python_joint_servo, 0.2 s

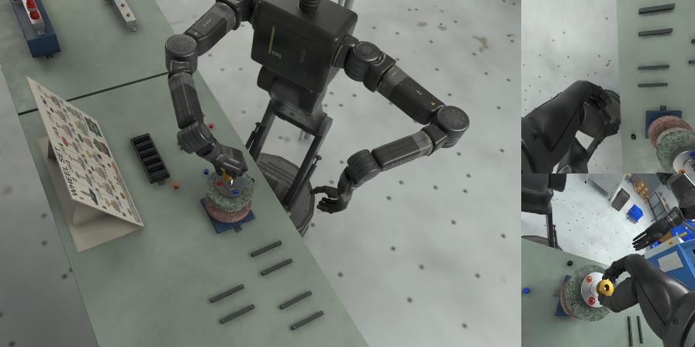R joints 90 4 -91 51 127 -85 -85, 484 54 1073, 0 -1 -100, -64 77 -1, 28, tips 15 24 124, 23 65 126, 6 68 126, -10 43 56, -22 42 51. L joints 87 79 -90 111 96 -78 125, 393 321 1047, 8 -75 -65, 1 -66 75, 40, tips 15 -19 124, 21 -74 125, 4 -75 125, -12 -75 122, -28 -77 109. Torso joints 392. Base. Camera 1213 455 2294, -53 -21 -82, -52 85 11
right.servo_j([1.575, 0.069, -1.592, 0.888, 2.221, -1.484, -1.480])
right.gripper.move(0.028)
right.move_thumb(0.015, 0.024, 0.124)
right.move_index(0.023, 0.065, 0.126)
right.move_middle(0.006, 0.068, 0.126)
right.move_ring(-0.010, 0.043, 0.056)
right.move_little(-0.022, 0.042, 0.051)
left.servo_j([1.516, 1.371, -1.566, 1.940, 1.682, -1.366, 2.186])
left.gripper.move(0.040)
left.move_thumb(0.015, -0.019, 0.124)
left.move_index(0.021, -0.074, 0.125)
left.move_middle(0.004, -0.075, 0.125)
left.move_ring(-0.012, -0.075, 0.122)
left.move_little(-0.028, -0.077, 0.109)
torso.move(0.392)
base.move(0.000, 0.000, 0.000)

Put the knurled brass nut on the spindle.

right.servo_j([1.566, 0.028, -1.586, 0.845, 2.212, -1.483, -1.484])
right.gripper.move(0.013)
right.move_thumb(0.017, 0.044, 0.119)
right.move_index(0.022, 0.053, 0.122)
right.move_middle(0.006, 0.059, 0.123)
right.move_ring(-0.011, 0.043, 0.056)
right.move_little(-0.021, 0.042, 0.051)
left.servo_j([1.516, 1.370, -1.567, 1.940, 1.681, -1.365, 2.187])
left.move_ring(-0.012, -0.074, 0.122)
